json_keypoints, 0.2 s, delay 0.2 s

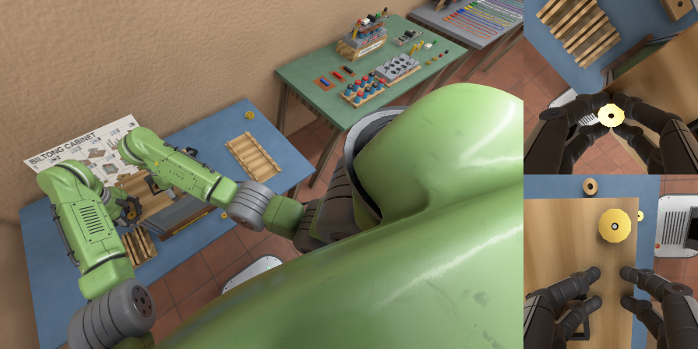R 497 43 1013, 0 0 -100, -100 -2 0, 20, tips 19 -18 147, 18 18 146, -18 19 146, -18 -18 146. L 489 205 1020, 1 0 -100, 80 -61 0, 2, tips 19 9 146, 18 -9 146, -18 -8 146, -18 10 147. Base. Camera 83 -36 1673, 40 -27 -88, -56 -83 0
{"right": {"points": [496.0, 43.0, 1133.5, 516.5, 43.8, 1013.5, 476.6, 42.9, 1013.4], "thumb": [18.6, -18.1, 146.7], "index": [18.4, 17.8, 146.2], "middle": [-18.4, 18.6, 146.4], "ring": [-18.4, -18.2, 146.5]}, "left": {"points": [488.1, 204.8, 1139.6, 497.6, 198.3, 1019.7, 479.8, 211.8, 1019.6], "thumb": [18.7, 9.1, 146.3], "index": [18.4, -9.1, 146.3], "middle": [-18.4, -8.4, 146.1], "ring": [-18.4, 10.3, 146.8]}, "base": [0.0, 0.0, 0.000]}

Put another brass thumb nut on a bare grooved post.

{"right": {"points": [495.7, 42.6, 1122.2, 515.0, 42.5, 1002.1, 475.0, 41.8, 1002.4], "thumb": [19.2, -17.4, 146.8], "index": [18.4, 18.7, 146.4], "middle": [-18.4, 15.8, 146.5], "ring": [-18.4, -21.6, 147.9]}, "left": {"points": [489.7, 204.7, 1135.4, 504.6, 192.4, 1015.3, 474.5, 218.5, 1015.5], "thumb": [18.7, 18.2, 146.2], "index": [18.4, -17.9, 147.2], "middle": [-18.4, -19.0, 146.8], "ring": [-18.4, 18.3, 147.0]}}
